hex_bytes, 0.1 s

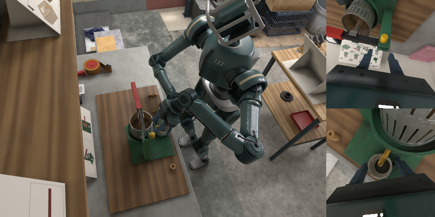R 44 1140 606, -28 84 -47, -86 0 51, 78. L 10 874 488, -56 81 -15, 25 0 -97, 45. Base. Camera 2050, 4 83 55, 100 -5 0

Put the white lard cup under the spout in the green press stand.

7FE80177E8008008004AB800800800800800800965800800800
